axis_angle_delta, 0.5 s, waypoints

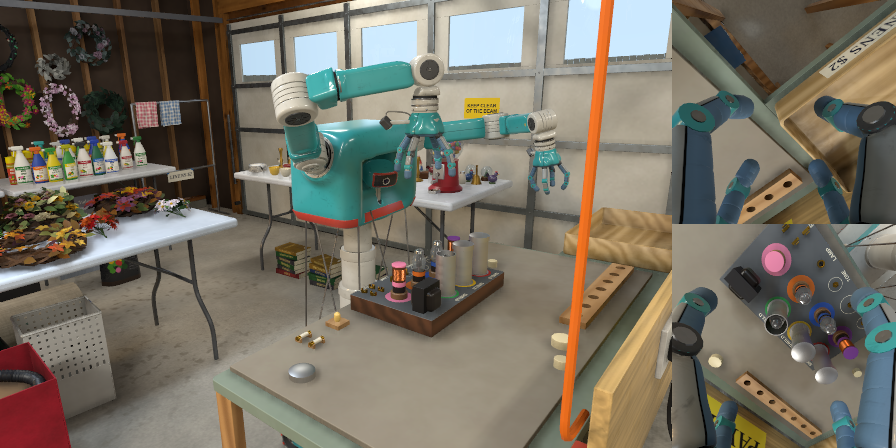R 437 -315 358, 0 0 -100, -1 100 0, 123, tips 0 -68 124, 69 0 124, 0 69 124, -69 0 124. L 523 341 207, 14 14 -98, -10 99 13, 63, tips 0 38 123, 38 0 123, 0 -38 123, -39 0 123. Base. Camera 995 -1297 546, -62 74 -27, 77 63 -4

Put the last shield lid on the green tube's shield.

right position: -1.3 -10.5 -7.6; rotation: 0.04 -0.01 1.00 7.4; gripper: 8.8; thumb: 0.0 1.5 0.0; index: -2.2 0.0 0.0; middle: 0.0 -2.2 0.0; ring: 2.2 0.0 0.0
left position: 0.0 -0.1 0.0; gripper: 6.4; thumb: 0.0 0.0 0.0; index: -0.1 0.0 0.0; middle: 0.0 -0.1 0.0; ring: 0.0 0.0 0.0
base: 0.0 0.0 0.0
